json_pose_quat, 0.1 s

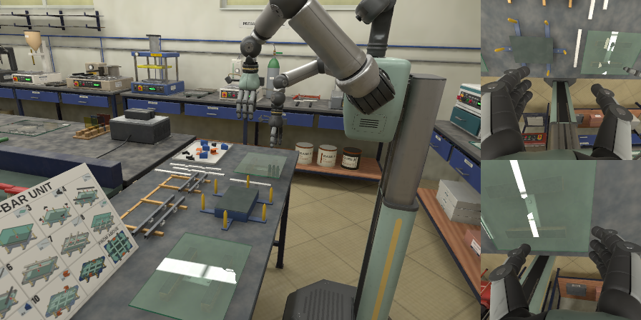R 444 -296 980, -2 16 -99, 3 -99 -16, 98, tips 0 -60 146, 23 56 147, 0 56 147, -23 56 147. L 477 86 1218, -1 -5 -100, 1 -100 5, 99, tips 0 60 146, 23 -56 147, 0 -56 147, -23 -56 147. Base. Camera 162 1193 1456, 28 -89 -36, -95 -31 3
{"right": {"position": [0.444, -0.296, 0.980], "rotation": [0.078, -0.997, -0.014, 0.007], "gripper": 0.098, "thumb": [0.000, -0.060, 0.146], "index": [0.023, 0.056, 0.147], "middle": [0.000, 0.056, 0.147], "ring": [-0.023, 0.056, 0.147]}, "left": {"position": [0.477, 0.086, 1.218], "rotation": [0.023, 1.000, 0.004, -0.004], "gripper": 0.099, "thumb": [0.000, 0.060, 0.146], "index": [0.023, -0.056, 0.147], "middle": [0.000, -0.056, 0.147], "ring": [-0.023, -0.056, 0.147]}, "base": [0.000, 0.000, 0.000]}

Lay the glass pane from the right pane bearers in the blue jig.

{"right": {"position": [0.439, -0.315, 0.960], "rotation": [0.116, -0.993, -0.019, 0.007], "gripper": 0.095, "thumb": [0.000, -0.057, 0.146], "index": [0.023, 0.056, 0.146], "middle": [0.000, 0.056, 0.146], "ring": [-0.023, 0.056, 0.146]}, "left": {"position": [0.482, 0.061, 1.186], "rotation": [0.041, 0.999, 0.004, -0.002], "gripper": 0.096, "thumb": [0.000, 0.057, 0.146], "index": [0.023, -0.057, 0.147], "middle": [0.000, -0.057, 0.147], "ring": [-0.023, -0.057, 0.147]}}
